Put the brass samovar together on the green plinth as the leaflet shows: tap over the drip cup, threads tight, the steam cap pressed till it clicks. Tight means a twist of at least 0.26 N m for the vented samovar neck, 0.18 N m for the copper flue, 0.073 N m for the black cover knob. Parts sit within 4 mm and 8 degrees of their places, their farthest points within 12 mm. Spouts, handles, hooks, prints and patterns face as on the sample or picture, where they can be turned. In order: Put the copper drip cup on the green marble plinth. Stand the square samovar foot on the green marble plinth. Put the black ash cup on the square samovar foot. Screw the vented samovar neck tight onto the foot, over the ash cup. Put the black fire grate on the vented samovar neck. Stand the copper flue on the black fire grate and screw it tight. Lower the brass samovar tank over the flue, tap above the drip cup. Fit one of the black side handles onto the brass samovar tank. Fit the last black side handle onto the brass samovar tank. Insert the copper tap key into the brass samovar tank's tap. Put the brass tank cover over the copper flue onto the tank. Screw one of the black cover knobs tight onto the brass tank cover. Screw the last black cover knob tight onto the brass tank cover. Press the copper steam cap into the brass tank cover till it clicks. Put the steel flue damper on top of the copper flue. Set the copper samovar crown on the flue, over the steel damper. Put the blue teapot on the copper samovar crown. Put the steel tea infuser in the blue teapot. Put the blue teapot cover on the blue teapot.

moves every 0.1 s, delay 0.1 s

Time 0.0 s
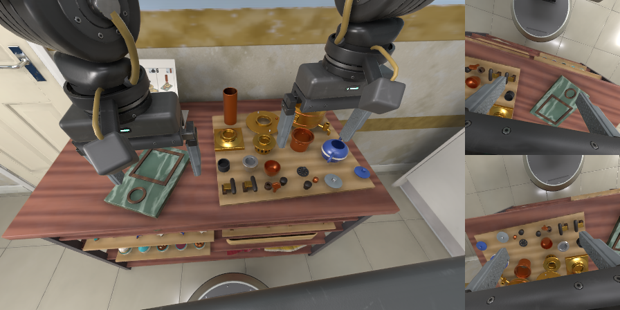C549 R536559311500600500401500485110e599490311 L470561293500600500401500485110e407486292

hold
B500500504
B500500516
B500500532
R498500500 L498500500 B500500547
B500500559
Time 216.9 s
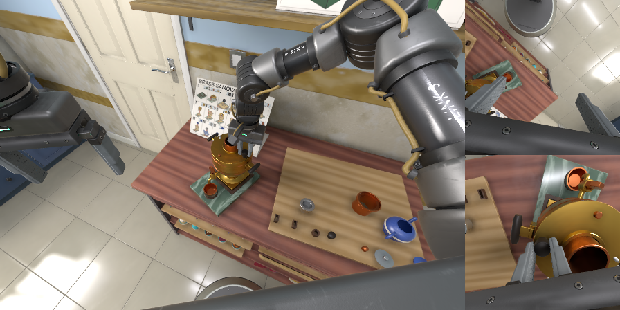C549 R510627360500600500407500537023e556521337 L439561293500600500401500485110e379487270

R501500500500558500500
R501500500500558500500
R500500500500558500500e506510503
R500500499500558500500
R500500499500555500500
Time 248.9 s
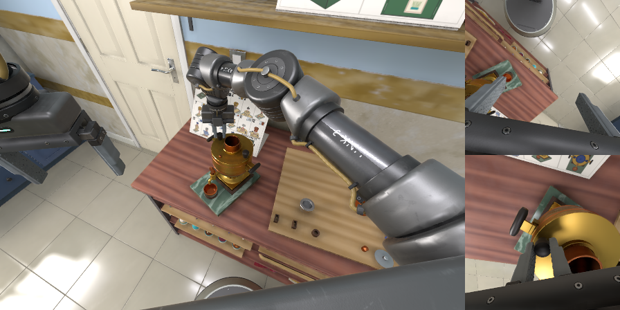C549 R486627383500600500600500491023e520545331 L439562293500600500401500485110e379487270

R500500500500557500500e500500499
R500500500500546500500e500500500
R501500500500532499500
R500500500500523499500e497500500
R500500499500520499500
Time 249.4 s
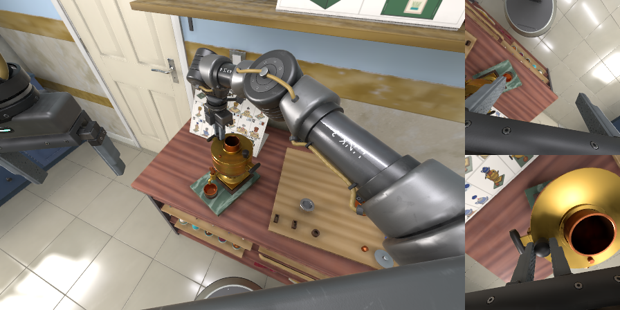C549 R486627383500600500561500421023e520545331 L439562293500600500401500485110e379487270

R500500499500519499500
R501500499500522500500e500502500
R501500500500535500500e501500500
R501500500500548499500e500497500
R500500500500557499500e497500499
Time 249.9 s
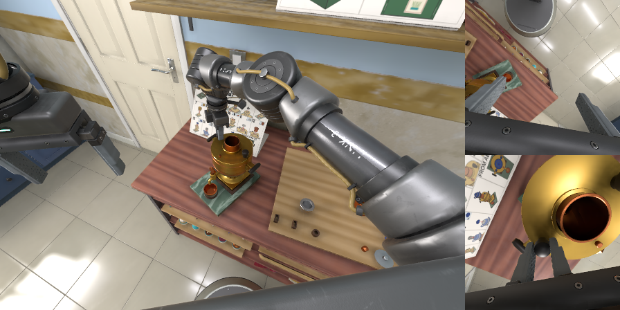C549 R486627383500600500526500403023e520546331 L439562293500600500401500485110e379487270

R500500500500560499500e498499500
R501500500500561500500e501501500
R501500500500558499500e499500500
R501500500500545500500
R500500499500532499500e498499500
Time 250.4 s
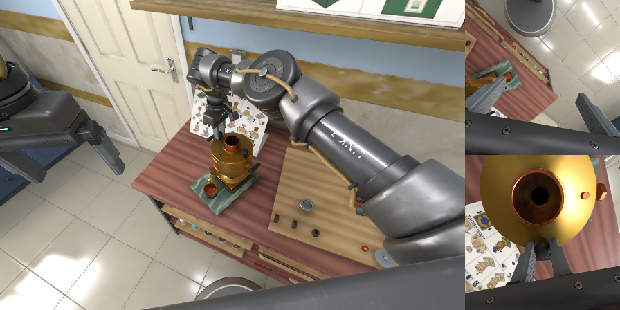C549 R486626383500600500436500423023e520545331 L439561293500600500401500485110e379487270

R500500499500523500500
R500500500500520500500
R501500500500519500500e500501500
R500500500500520499500
R500500500500522499500e499498500
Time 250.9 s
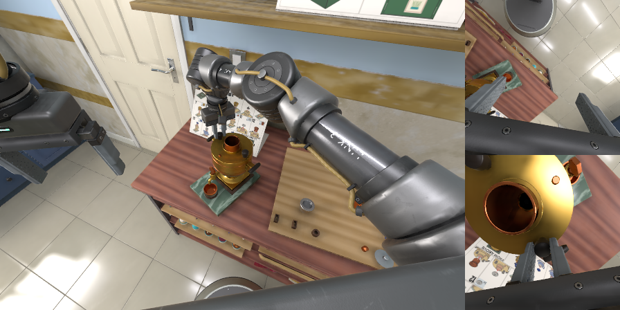C549 R486627383500600499409500458023e519546331 L439561293500600500401500485110e379487270

R500500500500522499500
R501500499500517500500
R501500499500511500512
R501500500500505499500
R500500500500502499500
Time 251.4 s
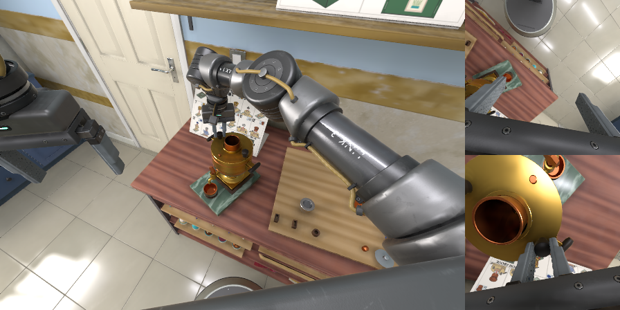C549 R486626383500600499401500486028e520546331 L439561293500600500401500485110e379487270

hold
R500500499500496500500
R501500500500478500500
R501500500500458500500
R501499500500444500500
